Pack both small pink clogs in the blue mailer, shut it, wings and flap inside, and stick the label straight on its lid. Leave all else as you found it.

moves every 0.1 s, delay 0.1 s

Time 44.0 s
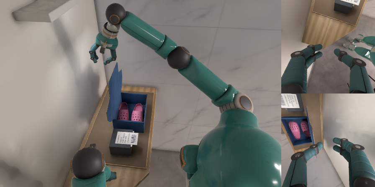C540 R457608434462590519408460504025t500478645i512521646m488521646e540598420 L467656321491596527599506514030t500524645i512477647m488477647e494619236

R504517510499499494500e500504504
R503516509499499495500e501505506
R504511508499500496500e502502505
R504509507499500497500e501501504
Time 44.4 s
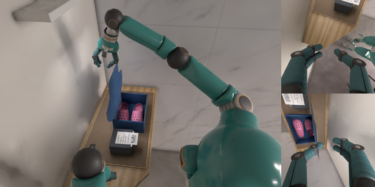C540 R459615439469594518405468504025t500478645i512521646m488521646e541600423 L467656321491596527599506514030t500524645i512477647m488477647e494619236

R503508505499500498500e500501504
R502505503500500498500
R501504502
R500503501
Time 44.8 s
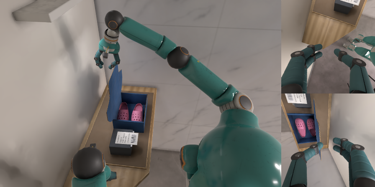C540 R460618440472594517404471504025t500478645i512521646m488521646e541600424 L467656321491596527599506514030t500524645i512477647m488477647e494619236

hold
hold
hold
R503501509499503501500t500498500i500502500m500502500 L498500507505502499500
R506501520498506501500 L495500516511504496500
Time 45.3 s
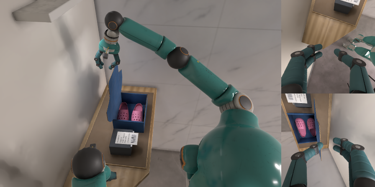C540 R460618441472594517404471504025t500478645i512521646m488521646e541600424 L467656321491596527599506514030t500524645i512477647m488477647e494619236

R510503536498512502500i500502500m500502500 L493500528519507493500
R513505547497516503500 L491500538527509492500
R516508555496518505500 L489502545531510492500
R517510557496518505500 L489502549532510494500
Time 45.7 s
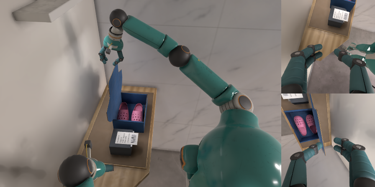C540 R465620457472594518408468524029t500476645i512523647m488523647e546603434 L464656335505582556600492502030t500524645i512477647m488477647e491626236

R516515557497515505500 L490503554530508496500
R515521555497512505500 L493502558525505499500
R512528552498506505500e517515527 L497500562517502502500e477520533
R509534547499499504500e516518525 L501498564508500506500e478505541
